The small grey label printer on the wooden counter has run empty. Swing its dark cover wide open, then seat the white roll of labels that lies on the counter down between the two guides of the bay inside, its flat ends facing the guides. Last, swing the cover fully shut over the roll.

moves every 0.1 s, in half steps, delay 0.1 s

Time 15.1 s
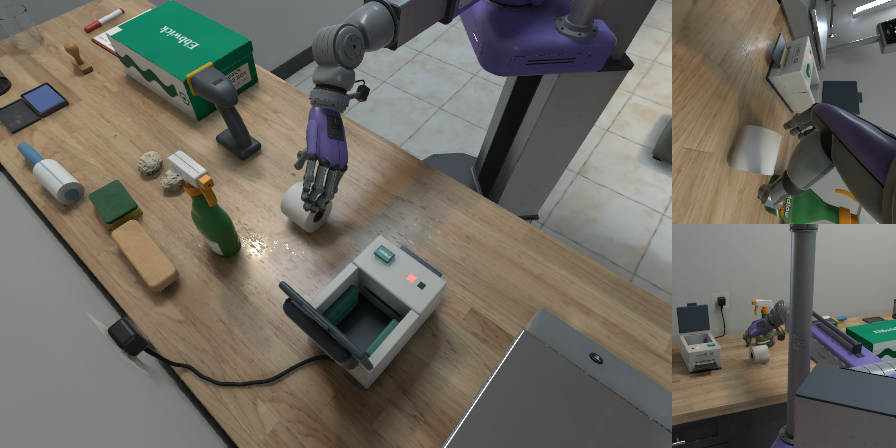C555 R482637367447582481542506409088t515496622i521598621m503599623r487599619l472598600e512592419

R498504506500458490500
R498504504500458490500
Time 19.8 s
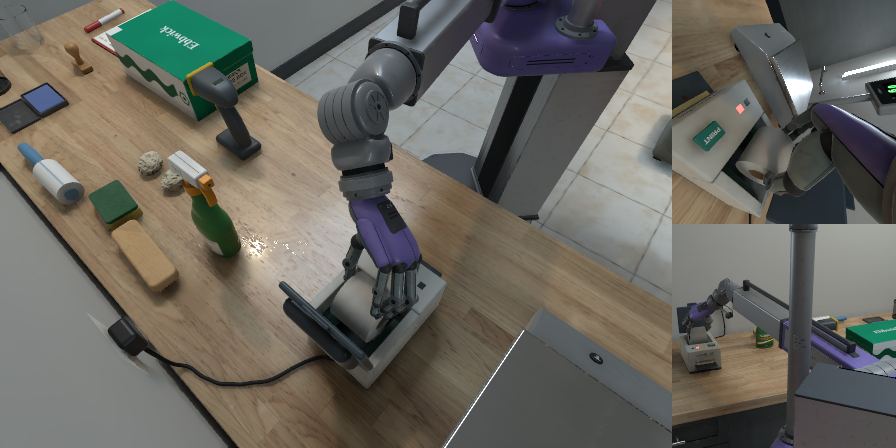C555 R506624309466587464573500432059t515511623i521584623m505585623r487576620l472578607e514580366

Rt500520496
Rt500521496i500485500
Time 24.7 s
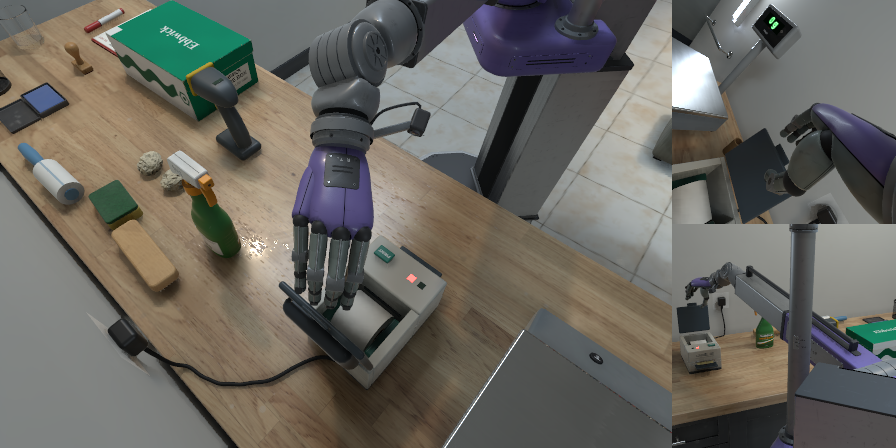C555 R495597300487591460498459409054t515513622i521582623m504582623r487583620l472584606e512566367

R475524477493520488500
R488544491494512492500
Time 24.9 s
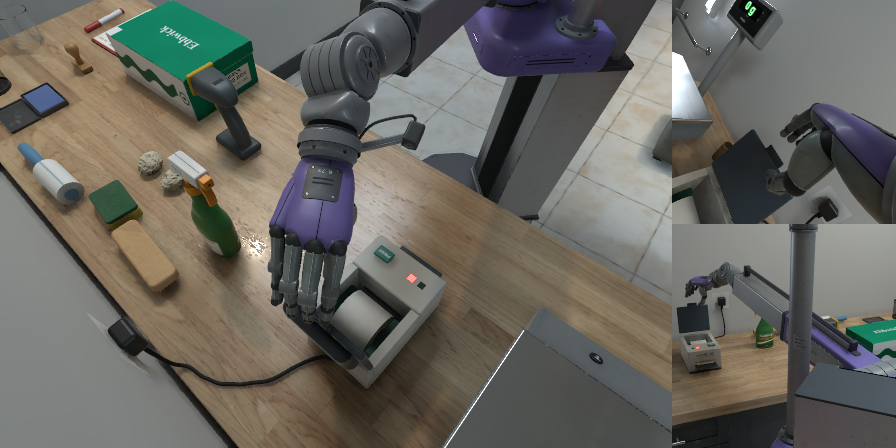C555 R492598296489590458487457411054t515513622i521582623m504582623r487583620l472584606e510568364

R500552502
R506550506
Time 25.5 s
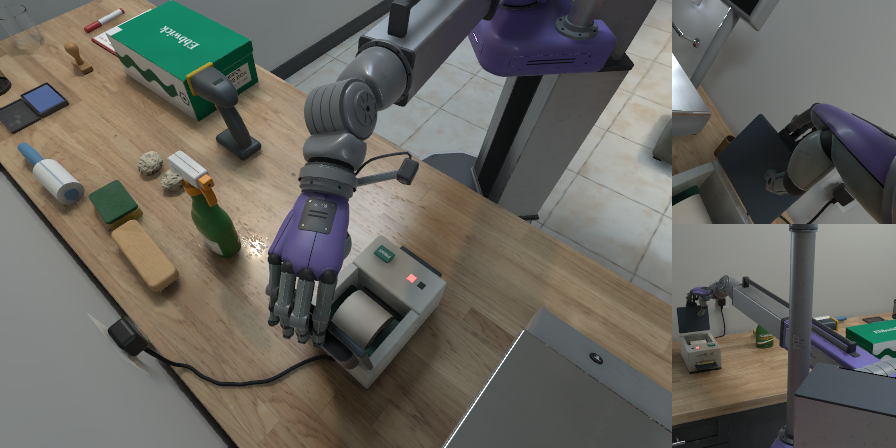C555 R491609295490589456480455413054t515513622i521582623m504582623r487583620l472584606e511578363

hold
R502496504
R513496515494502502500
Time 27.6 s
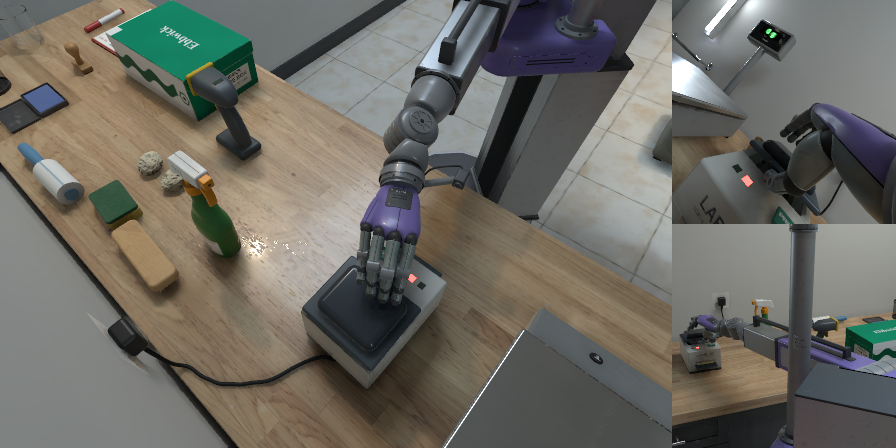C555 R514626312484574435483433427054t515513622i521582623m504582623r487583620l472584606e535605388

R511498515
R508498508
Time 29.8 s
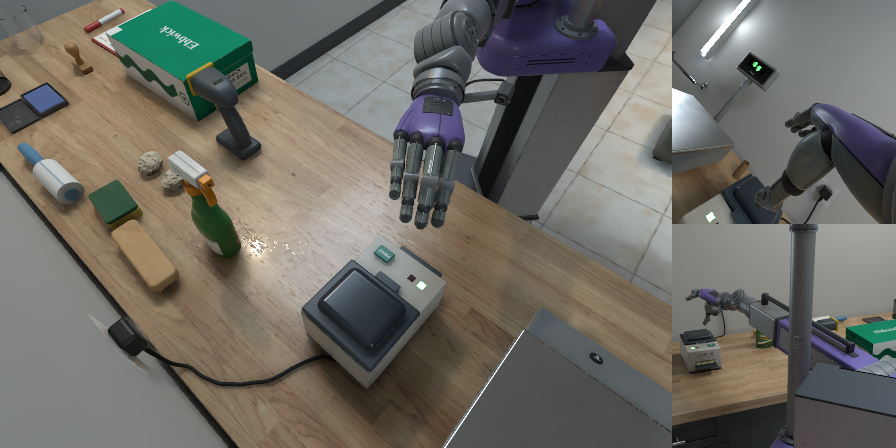C555 R523596322484575435483433427093t515490622i521603619m504605623r487606620l472602598e544580398

hold
hold
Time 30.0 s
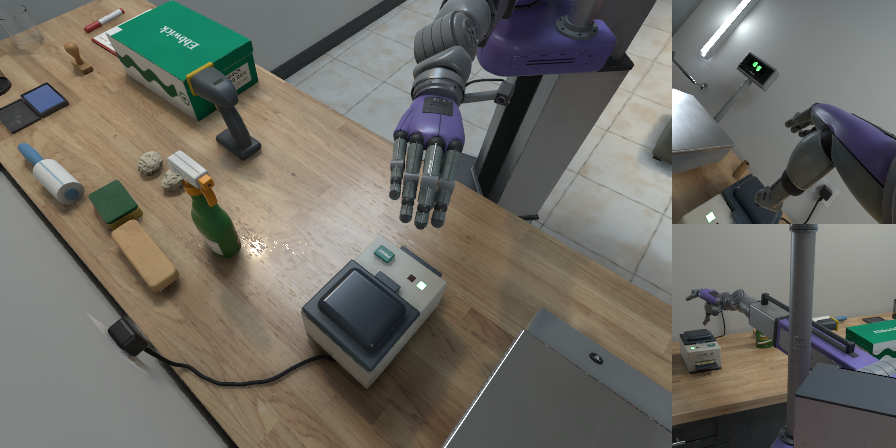C555 R523596322484575435483433427093t515490622i521603619m504605623r487606620l472602598e544580398

hold
hold
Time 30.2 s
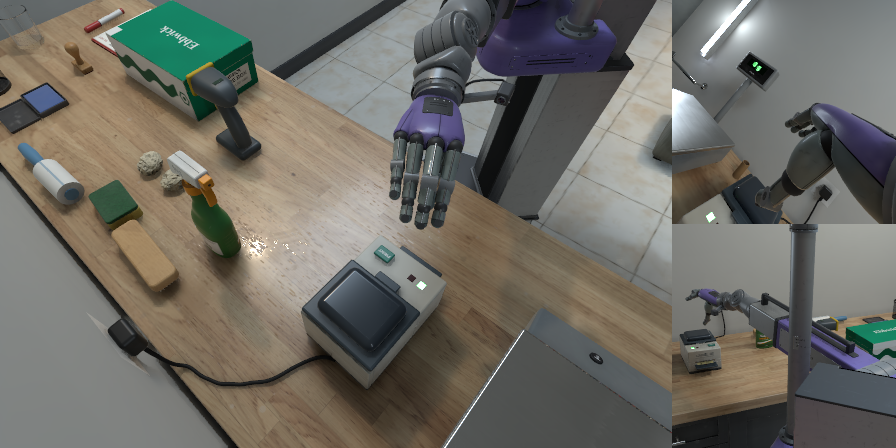C555 R523596322484575435483433427093t515490622i521603619m504605623r487606620l472602598e544580398

done
